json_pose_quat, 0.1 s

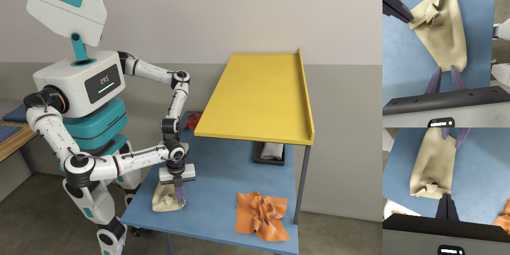R 495 -134 35, -3 7 -100, 88 47 0, 2. L 408 12 21, 0 0 -100, -99 -10 0, 30. Base. Camera 887 -815 841, -36 77 -52, 92 37 -9
{"right": {"position": [0.495, -0.134, 0.035], "rotation": [0.031, -0.515, -0.856, -0.019], "gripper": 0.002}, "left": {"position": [0.408, 0.012, 0.021], "rotation": [0.003, -0.742, 0.670, 0.001], "gripper": 0.030}, "base": [0.000, 0.000, 0.000]}

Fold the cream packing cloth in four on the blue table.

{"right": {"gripper": 0.000}, "left": {"position": [0.408, 0.012, 0.019]}}
